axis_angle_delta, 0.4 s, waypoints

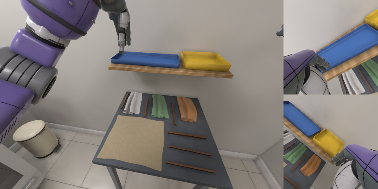R 422 -300 512, 0 0 -100, 100 0 0, 96, tips 15 -12 123, 21 106 124, 4 106 125, -13 107 122. L 589 88 452, 0 0 -100, -100 0 0, 96, tips 15 12 123, 21 -106 124, 4 -106 125, -13 -107 122. Base. Head 3 36. Camera 182 5 540, 81 5 -59, 6 -100 0

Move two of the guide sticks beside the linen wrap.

right position: 0.0 0.0 0.0; rotation: 0.83 0.38 -0.41 0.1
left position: 0.0 -0.1 0.0; rotation: -0.13 -0.99 0.00 0.2
base: 3.9 4.9 -4.0
